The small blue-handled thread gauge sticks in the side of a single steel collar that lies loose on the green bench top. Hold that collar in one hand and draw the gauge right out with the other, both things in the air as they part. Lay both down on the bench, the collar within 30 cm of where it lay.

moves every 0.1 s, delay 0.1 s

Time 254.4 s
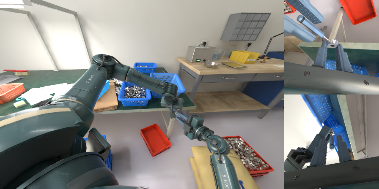C533 R551600350464521591479593470022e557609230 L549603363533587536411516542018e459528348

R500500500478512553494e501500499
R500499500478512553500e501499500
R500500500479511552500e499500500
R500500500482510546500e499500500
R500500500486508534484e500500500
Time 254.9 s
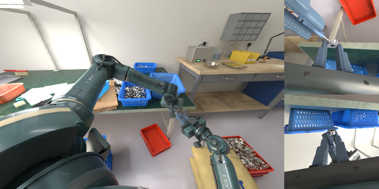C533 R551600350464521591412524459016e557609230 L549603363533587536411516542018e459528348

R500500500497501506500
R500500500509495477500
R500500500517491459500
R500500499520489450500
R500501499521488447500e536489496
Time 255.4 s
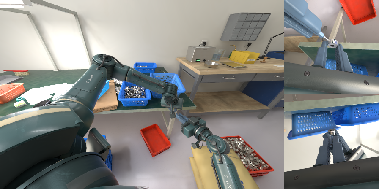C533 R551600350464520591411520460007e563608229 L549603363533587536411516542018e459528348

R500501500521488447500
R501501500521488447500
R501500500521489447500e533482500
R501500500521489447500
R501500500521488446500
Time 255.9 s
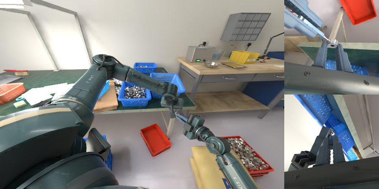C533 R551600350463520591475592469007e582601228 L549603363533587536411516542018e459528348

R501500500521488446500
R501500500522489447500e523476505
R501500500522489448500
R501500500521488447500
R500499500521488447500
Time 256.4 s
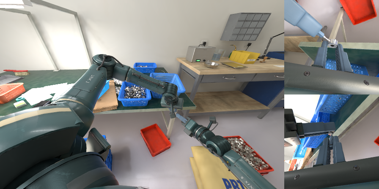C533 R551600350464520591576562516007e596588230 L549603363533587536411516542018e459528348

R500499500521489448500e505493502
R500499500522489448500e500500500
R500499500522488448500e499501499
R500500500521488447500e499501500
R499500500522488447500e499502500
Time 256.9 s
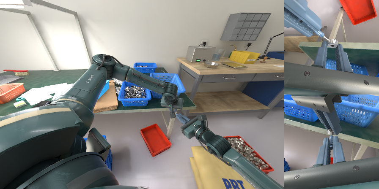C533 R552600350464521591581459541007e599583231 L549603363533587536411516542018e459528348

R499500499522488447500e501500500
R499499499521488447500e502498500
R499499500521488447500e501498500
R499500500520488451500e501498500
R499501499512492470500
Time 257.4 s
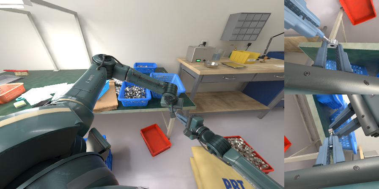C533 R552600350465521591494402520007e599583231 L548603363533588536411516542018e459528348

R500500499504497490500
hold
hold
R500500499491505523515
R500500499482510545500
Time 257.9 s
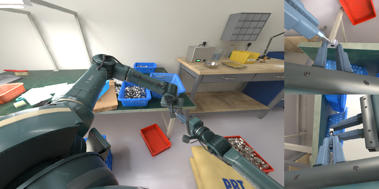C533 R552600350464520591467406508007e599583232 L548603363533588536411516542018e459528348

R499500499479511553500
R500500500479511553500
R500500501478512553500
R500500501478512553500
R500500500479512553500
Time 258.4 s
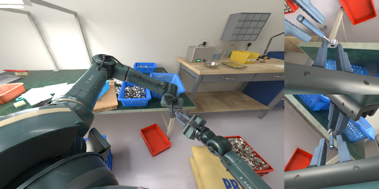C533 R551600350464521591559430540022e590594229 L549603363533587536411516542018e459528348

R500500500479512553500
R500500500479512552500
R500500500479512552500
R500500500479512553500
R500500500479512553500
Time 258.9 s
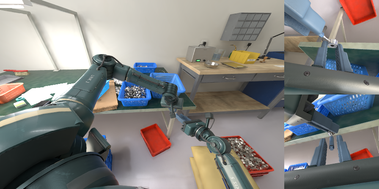C533 R552600350464521591591531529022e572606228 L549603363533587536411516542018e459528348

R500500501479512552500
R499500501478512553500e472504506
R499500500478512553500e482502504
R500500500479512553500e494501501
R500499500479512553500e503500500
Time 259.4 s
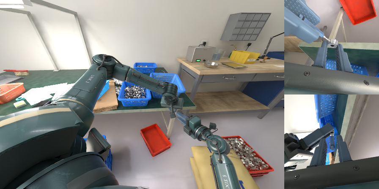C533 R551600350464521591529595490022e557609230 L549603363533587536411516542018e459528348

R500500500478511553500e502499500
R500499500479511553500e501499500
R500500500479512553494e499500500
R501500500478512553500e500501500
R500500500479511552500e503500500
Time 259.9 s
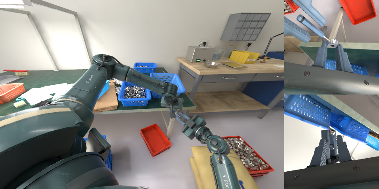C533 R551600350464520591427554459020e557609230 L549603363533587536411516542018e459528348

R500500500482510545500e500500500
R500500500486507534484e498500501
R500500500497501506500
R500500500509495477500
R500500500517491459500
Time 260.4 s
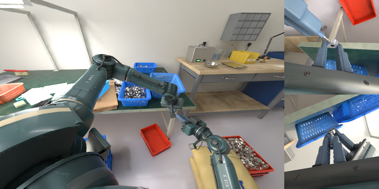C533 R552600350464521591407488466008e558609230 L549603363533587536411516542018e459528348

R500500500520489451500e534492495
R500500500521488447500
R500500500521488447500
R500500500521489447500
R500500500521489447500e532482500
